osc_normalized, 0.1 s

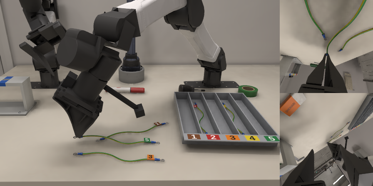R 213 -197 123, 59 46 -67, -18 88 45, 75. L 437 -108 33, 2 -58 -81, 100 5 0, 5. Camera 924 21 344, -92 1 -40, 1 100 0

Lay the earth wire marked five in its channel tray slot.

[0.000, 0.000, 0.000, 0.000, 0.000, 0.000, -1.00, 0.002, 0.018, 0.065, 0.017, 0.001, 0.017, 0.90]
